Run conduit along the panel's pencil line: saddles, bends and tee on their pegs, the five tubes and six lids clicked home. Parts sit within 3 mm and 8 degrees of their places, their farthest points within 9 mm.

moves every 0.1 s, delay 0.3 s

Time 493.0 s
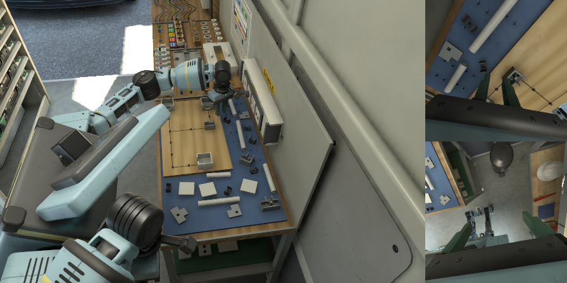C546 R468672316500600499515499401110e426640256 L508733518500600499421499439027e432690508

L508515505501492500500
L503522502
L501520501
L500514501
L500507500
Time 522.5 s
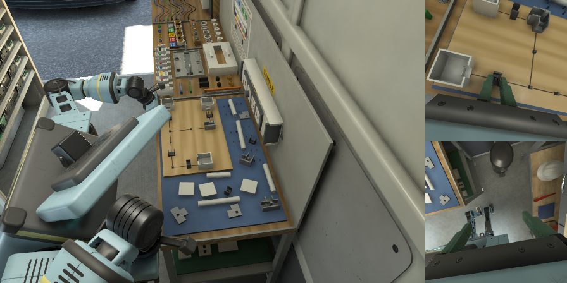C546 R468672316500600499515499401110e426640256 L446745523554583510519500402017e340701507

L500498500
L500490500
L501481499
L506476493e509502505
L513476485500500501534
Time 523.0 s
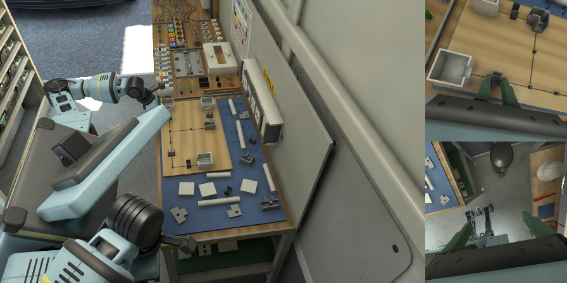C546 R468672316500600499515499401110e426640256 L446744523554583510519500402023e340701507

L524485474500500502500
L532495464499500503500
L535500460499500503500
L535501459
L535500460500500502500
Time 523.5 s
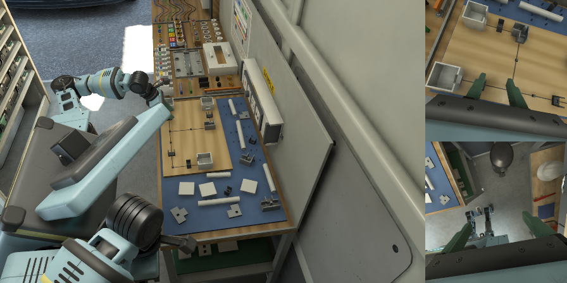C546 R468672316500600499515499401110e426640256 L454734514553585510519500402053e347699511

L535500460499500503500
L536500459
L536500460499500502500
L535500459499500503500e564496497
L535501460500500503500e562493492
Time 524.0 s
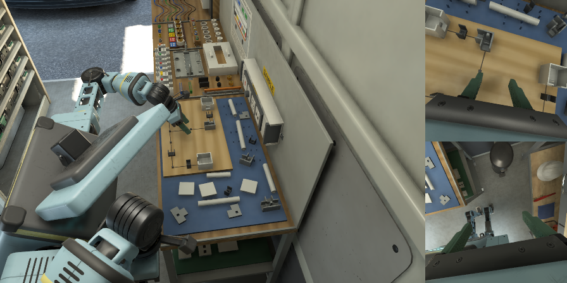C546 R468672316500600499515499401110e426640256 L474734492548587509519500402057e375696521

L535500459500500502500
L535500459499500502500
L535500459499500502500
L535500460500500502500
L535500460500500502500e549493470
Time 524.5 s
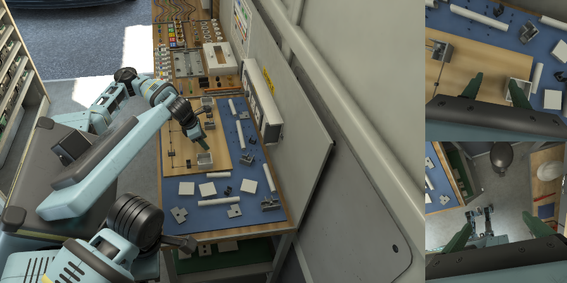C546 R468672316500600499515499401110e426640256 L494734470543590508519500402057e410693518

L535501460499500503500
L535500460499500502500
L535501459499500502500
L535500460500500502500
L535500460500500502500e534495455
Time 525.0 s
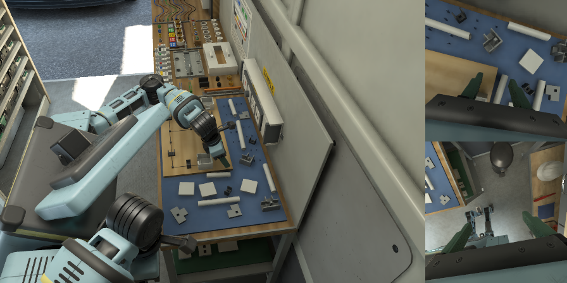C546 R468672316500600499515499401110e426639256 L513734448538592507520499402057e439691503

L535499459499500502500
L535499460499500502500
L535500460500500502500
L534501462500500502500
L528504470
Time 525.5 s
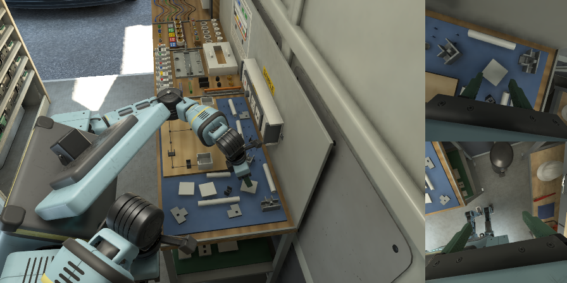C546 R468672316500600499515499401110e426639256 L533734425534594506520499402057e459690479

L522508480499501500500
L514510491
L507511498500500500500
L503507501
hold
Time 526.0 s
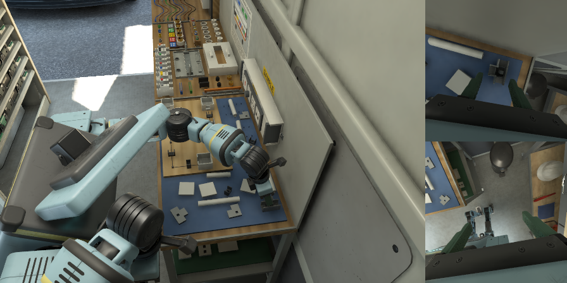C546 R468672316500600499515499401110e426639256 L548737409530595505519499402057e469691452

L500500501
hold
hold
L500500500
hold
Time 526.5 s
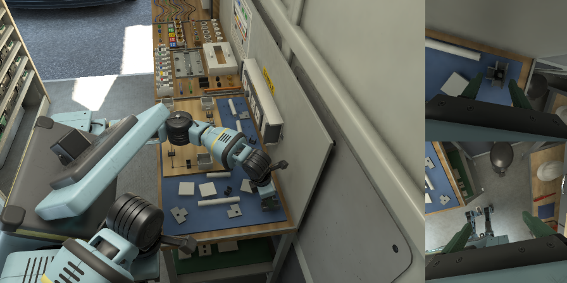C546 R468672316500600499515499401110e426639256 L549739409530595505520499402057e469693450

hold
L501504500
L503509500
L505517501
L507523501
L506521501
L504513500e501503496
L502506501
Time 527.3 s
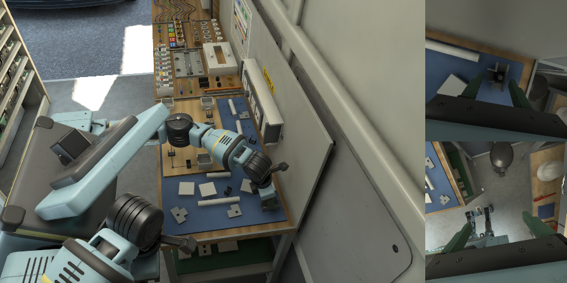C546 R468672316500600499515499401110e426639256 L551743409530595505520499402057e470695449

hold
hold
L500500500500500500480
hold
hold
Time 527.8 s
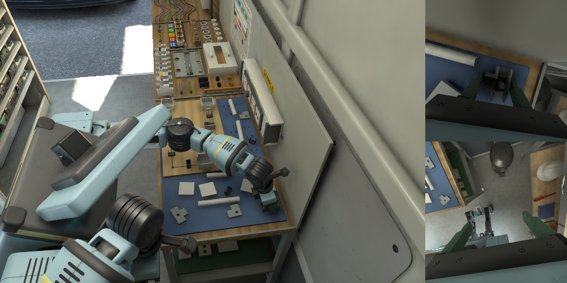C546 R468672316500600499515499401110e426640256 L553750410530595505520499402057e470698447

hold
hold
hold
L497491499
L493480500
L484470506500503501500
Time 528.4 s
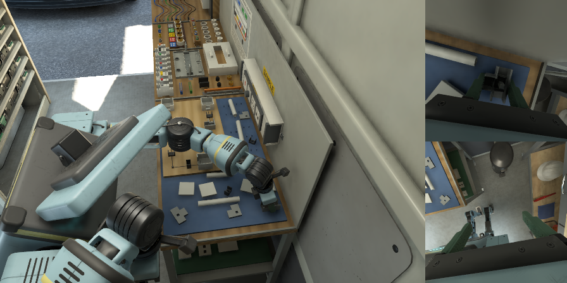C546 R468672316500600499515499401110e426640256 L553750410530595505520499402047e470698447

L474467513500508502500
L466472524501512503500
L461483532501516504500e482491555
L460492536501518504500e477495556
L460497538501519504500e474501553
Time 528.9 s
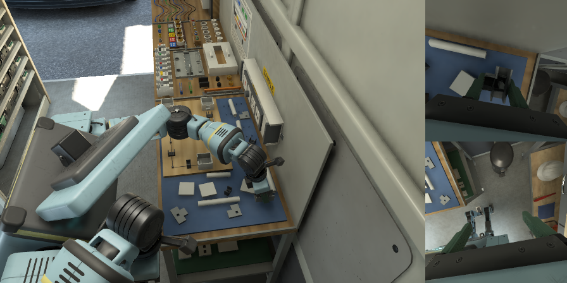C546 R468672316500600499515499401110e426640256 L544737413530595503512500401047e468692457

L461499539500519504500e471502549
L461500539500519503500
L461500539500520502500
L460503539500520503500
L462500539500519502500
